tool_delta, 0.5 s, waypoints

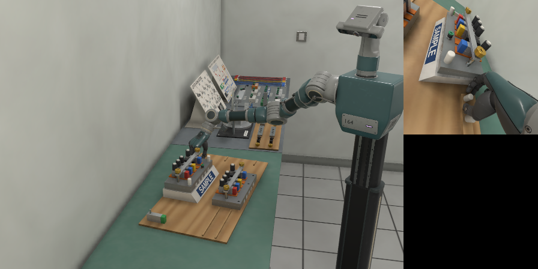R -20 917 1919, 1 100 1, -77 1 -63, 26, tips 15 26 124, 24 67 125, 6 68 125, -10 40 66, -21 39 60. Base. Camera 959, 0 38 93, 100 1 0

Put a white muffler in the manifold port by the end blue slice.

R500500500500500500483t500508500i500492500m500491500r500500500l500500500 B500500500
